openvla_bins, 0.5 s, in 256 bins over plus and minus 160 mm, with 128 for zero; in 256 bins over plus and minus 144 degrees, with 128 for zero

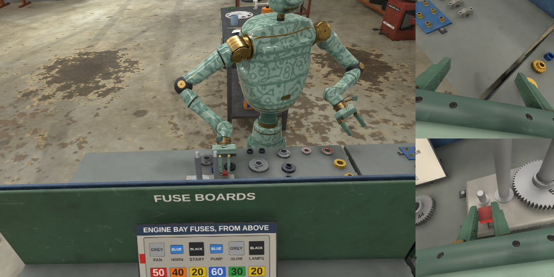R 80 149 1377, 2 95 -30, -100 4 7, 23. L 748 -49 1489, 51 84 -20, -80 37 -46, 110. Base. Camera 1018, -5 -80 -60

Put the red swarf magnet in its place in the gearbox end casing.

120 129 129 128 128 128 1 128 128 128 128 128 128 255 128 128 128
